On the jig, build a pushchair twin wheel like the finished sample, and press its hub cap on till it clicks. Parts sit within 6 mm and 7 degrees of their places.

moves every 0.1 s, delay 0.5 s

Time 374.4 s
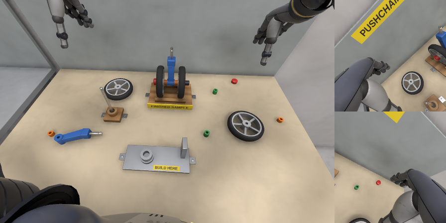C552 R570559354500600500521500598096t515488623i521606624m504606625r487607622l472604602e617548281 L439547354500600500479500402096t515512623i521394624m504394625r487393622l472396602e378544294

hold
B496500504
B485500515
B471499530
L496498494 B459498543
R495495494 B449498552
R496497496 B443497557
L501499498 B441497560
B444497557
B450498550
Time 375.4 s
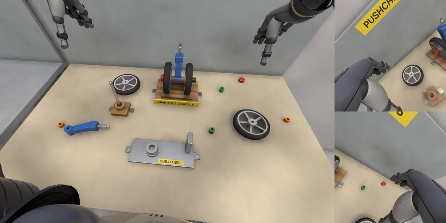C552 R570559353500600499521501598096t515488623i521606624m504606625r487607622l472604602e616548279 L438547354500600499479499402096t515512623i521394624m504394625r487393622l472396602e377544293

B458498541
R502501502 B470499530
R503501502 B484499516
R504502503 L504501505
hold
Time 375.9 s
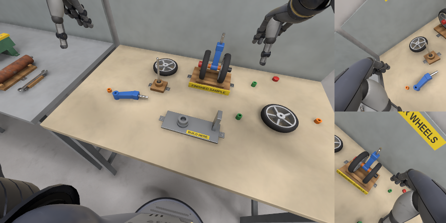C552 R570559354500600500521500598096t515488623i521606624m504606625r487607622l472604602e617548282 L438547354500600500479500402096t515512623i521394624m504394625r487393622l472396602e378544295

hold
hold
hold
hold
hold
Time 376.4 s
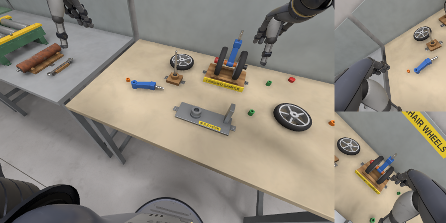C552 R570558354500600500521500598096t515488623i521606624m504606625r487607622l472604602e617548281 L439546354500600500479500402096t515512623i521394624m504394625r487393622l472396602e378544294

hold
B500500500
Li501500500r500508501l500501501
Li502500500m501500500r500538496l502520507
Li502500500m502500500r502563471l505552498
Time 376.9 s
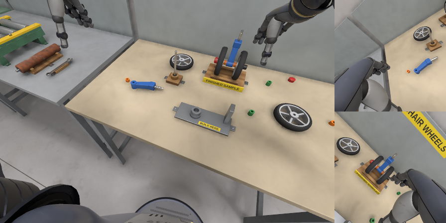C552 R570558354500600500521500598096t515488623i521606624m504606625r487607622l472604602e617548281 L439546354500600500479500402096t515512623i521394624m504394625r487393622l472396602e378544295

Lr502553450l507562471
Lr502526452l505541452
Lr501504473
Ll500499483
hold
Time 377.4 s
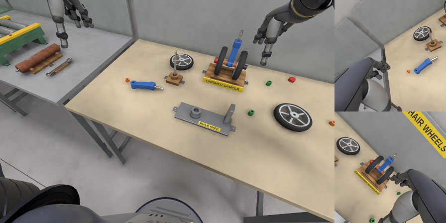C552 R570559354500600500521500598096t515488623i521606624m504606625r487607622l472604602e617548281 L439546354500600500479500402096t515512623i523395624m505394625r487434615l474421609e378544295

Lr500500499l501500498
Ri501500500r500492501l500499501
Ri502500500m501500500r500462496l502480507 Ll500500499
Rm502500500r502437471l505448498
Ri502500500m502500500r502447450l507438471
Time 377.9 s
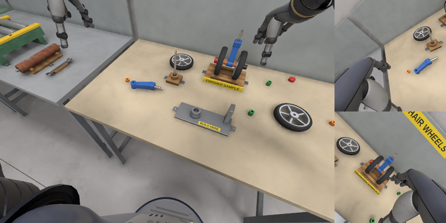C552 R570559354500600500521500598096t515488623i521606624m504606625r487607622l472604602e617548281 L438547354500600500479500402096t515512623i523394624m506394625r490460567l479461561e378544295

Rr502475452l505459452
Rr501496473l502487464
Rl500500483
hold
Rr500500499l500501497 L503503502500500498500t500492501i501511501m500508500
Rl501501499 L508508507499499493500t500488501i501515501m500512500
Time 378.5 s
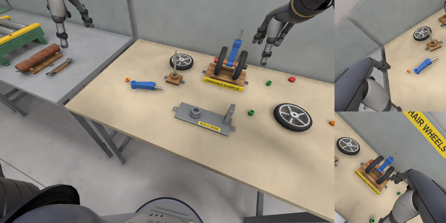C552 R570559354500600500521500598096t515488623i524605624m506606625r489541583l478542588e617548281 L438547354500600500479500402096t515512623i523394624m506394625r490460566l478461560e378544295

Rl501501499 L513513513497499489500t500488501i500513500m500512500
L517518518497499485500t500488500i500511500m500512500
L520522520497498482500t500487500i500512500m500512500
L521523521497497481500t500488500i500512500m500512500
L522522520497498482500t500488500i500512500m500512500
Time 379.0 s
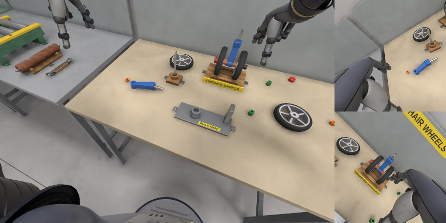C552 R570559354500600500521500598096t515488623i524605624m506606625r490540567l478539560e617548281 L440548355503600500479500402093t515508624i524402626m506398625r490460566l478461560e378544295

L522522520497498482500t500489500i500512500m500512500
L522523520497498481500t500490500i500505500m500512500
L521524520497498481500t500491500i500505500m500505500
L521523520498498482500t500497500i500503500m500505500
L521523520498498482500t500497500
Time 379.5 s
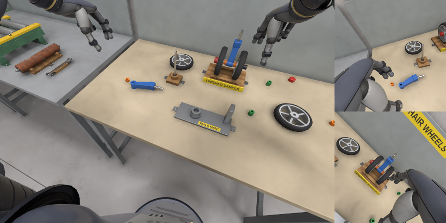C552 R570559354500600500521500598096t515488623i524605624m506606625r490540566l479539560e617548281 L451558365533594494482500402054t515488624i524422625m506418625r490460566l478461560e378550295

L522524520498498482500t500496499i500502499m500503499
L522524520498497481500t501487497i499507499m500507498r500500497l501499498e509517507
L522524520498497481500t500497500i500502500m500502500r500500499l501500500
L523523519498498482500t501492498i499504499m500504499r500500498l500500498
L523524519498498482500t499506502i500496501m500496501r500500502l500500501
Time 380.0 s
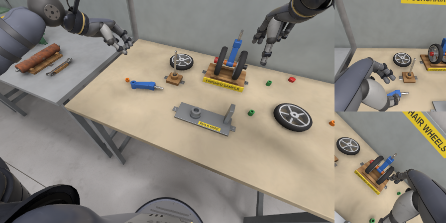C552 R570559354500600500521500598096t515488623i524605624m506606625r490540566l479539560e617548281 L465570376564577490485500401030t515476624i524432625m506431625r490460566l478461560e380558297

L523524520498498482500l500500501
L523525520499498482500
L523524520499497481500t500503500
L523524520498497481500
L523524519499498482500
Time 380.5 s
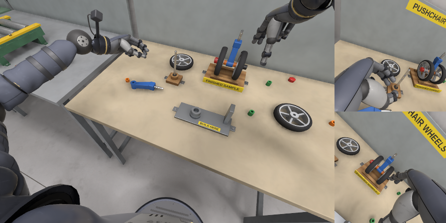C552 R570559354500600500521500598096t515488623i524605624m506606625r490540566l479539560e617548281 L479584389588546491490500401016t516467623i523437625m506436624r490460565l479461558e389573303

L521521516499498485500
L516516512499498489500
L509509507500499493500
hold
hold
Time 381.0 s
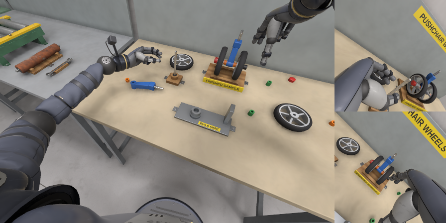C552 R570559354500600500521500598096t515488623i524605624m506606625r490540566l479539560e617548281 L491595399599515493493500400026t515474624i523433626m506432625r490460566l479461560e405591306

hold
hold
L507500500
L514499499
L515499499
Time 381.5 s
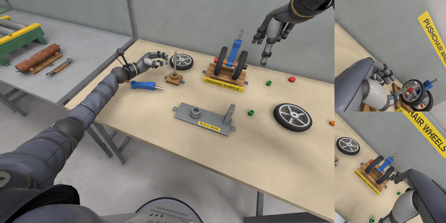C552 R570559354500600500521500598096t515488623i524605624m506606625r490540566l479539560e617548281 L497601404600500495495500400027t515474624i523433626m506432625r490460566l479461560e421602307

L513499499
L512500499
L512500499
L511500499
L509500499
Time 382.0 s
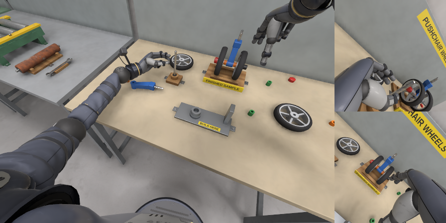C552 R570559354500600500521500598096t515488623i524605624m506606625r490540566l479539560e617548281 L501600403600501495495500400027t515474624i523433626m506432625r490460566l479461560e423602308

L505500500
L502499500
hold
hold
L499500500t500496500i500505500m500504500
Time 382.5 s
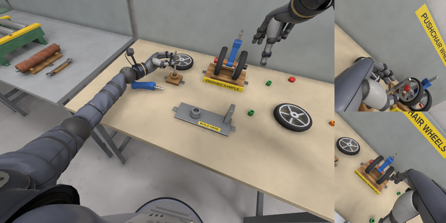C552 R570559354500600500521500598096t515488623i524605624m506606625r490540566l479539560e617548281 L507601403600500495495500400027t515474624i523433626m506432625r490460566l479461560e426603308

Lt500495500i500506500m500505500
Lt500495500i500506500
Lt500496500i500507499m500505500
Lt500496500i500506499m500505500
Lt500496500i500506500m500505500
Lt500496500i500504500m500505500
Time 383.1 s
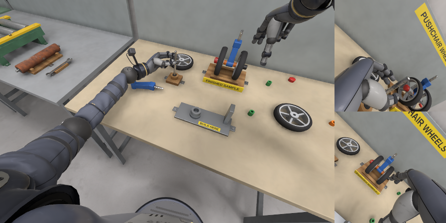C552 R570559354500600500521500598096t515488623i524605624m506606625r490540566l479539560e617548281 L508600403600501495495500400023t515472624i523435626m506434625r490460566l479461560e427603309

Lt500501500i500499500m501505500
Lt500501500m500505500
Lt500496499i500503499m500501499
Lt501490498i500505499m500501499r500500498l500500498
Lt501489497i499506499m500501498r500500497l501500497
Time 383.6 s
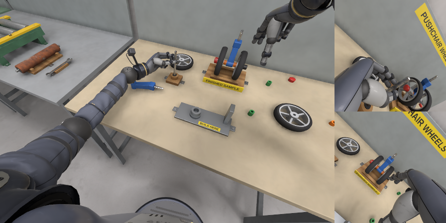C552 R570559354500600500521500598096t515488623i524605624m506606625r490540566l479539560e617548281 L508600403600500495495500400009t515467625i524444626m506442625r490460566l479461560e427603309

L500499500m500503499r500500497
L500494500m500504498r500500497l501499497
L500488500t500492498r500500497e492494503
L500484500r500500497l500500498e491492504
L500485499r500500497l500500498e492492503
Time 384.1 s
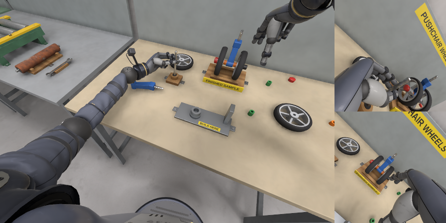C552 R570559354500600500521500598096t515488623i524605624m506606625r490540566l479539560e617548281 L508600403600501495495500400007t515466625i524445626m506444626r490460565l478461559e427603309

L500486499e493493503
L500487500e495494503
L500492500t502492497r500499499l500499499e497496502
hold
hold
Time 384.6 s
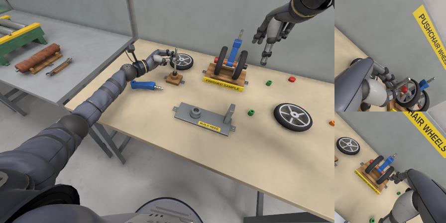C552 R570559354500600500521500598096t515488623i524605624m506606625r490540566l479539560e617548281 L508595403600500495495500400006t515466625i524445626m507444625r490460561l479460555e423599310

Lt502492498r500499499l500499499
R501501499t500504501i500493501m500496500 L501499498
R508507496t500512501i500485501m500488500 L504499490500503499500
R516514492i500486500m500488500 L508499479500506499500
R526523488500499500500t500513500i500489500m500488500 L512498467499508500500
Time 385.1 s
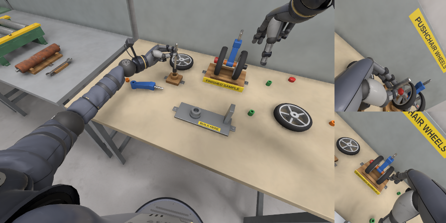C552 R570559354500600500521500598096t515488623i524605624m506606625r490540566l479539560e617548281 L508591403600501495495500400006t515466624i524445626m507444625r490459559l478459553e422598311

R532528485t500512500i500488500m500488500 L515497459499511500500
R534531483t500513500i500487500m500488500 L517497456499512499500
R534531483500499500500t500513500i500488500m500488500 L517497456499512499500e489501493
R534531484t500511500i500488500m500488500 L517497456499513500500
R534531484t500510500i500495500m500488500 L517497455499513500500
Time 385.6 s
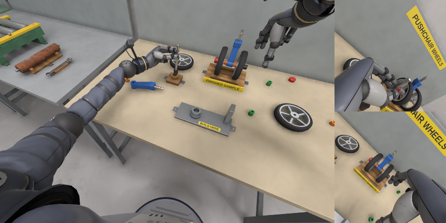C552 R575563351500600500521500598078t515499624i524590625m506595625r490540566l479539560e622552274 L511591396599500489489500401006t515466624i524445626m507444625r490459558l478458552e419599308

R534531484500499500500t500509500i500495500m500490500 L517498455499512500500
R534531484t500504500i500496500m500495500 L517498456499512500500
R534531484t500503500m500497500 L516498458499512500500
R534531484500499500500m500498499 L514499462499511500500
R534531484t501513497i499494498m500493498r500500498l500500498 L510505474500508499500
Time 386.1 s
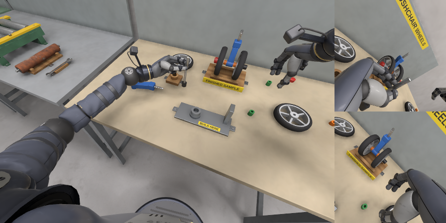C552 R594581342500600500519500598041t515518624i524572626m506576625r490540566l479539560e633559253 L520589371594499467467498406006t515466624i524445626m507444625r490459558l478458552e413600305

R534531484t500503499i500498499m500498499r500500499l500500499 L505510486500504499500e502505497
R533531484t500499501i500502501m500501501 L502508495e500502499
R531529485500499500500i500504501r500500501l500500501
R524522488
R517515492m500501500
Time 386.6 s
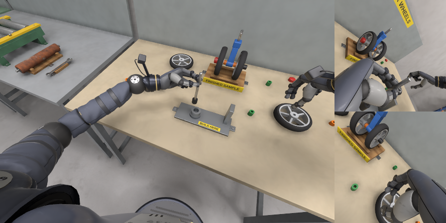C552 R613598334500600500518500598027t515525624i524567625m506567625r490540566l479539560e638560233 L528589348585498448448496415006t515466624i524445626m507444625r490459558l478458552e413603302

R508507496
R502502499
hold
hold
L500502500
